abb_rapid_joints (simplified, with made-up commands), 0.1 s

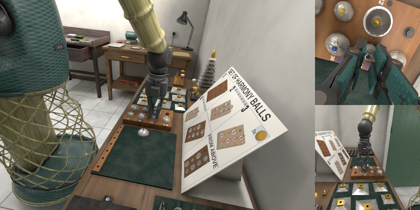R joints 131 19 25 114 -58 -37 -32, 669 -148 65, 1 0 -100, 100 -5 1, 15. Torso joints 578. Camera 705 -696 429, -4 86 -52, 99 10 8
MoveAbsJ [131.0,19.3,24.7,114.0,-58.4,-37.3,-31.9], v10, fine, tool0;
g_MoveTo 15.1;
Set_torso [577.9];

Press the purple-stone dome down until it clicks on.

MoveAbsJ [131.0,19.3,24.7,114.0,-58.4,-37.4,-31.9], v10, fine, tool0;
g_MoveTo 12.7;
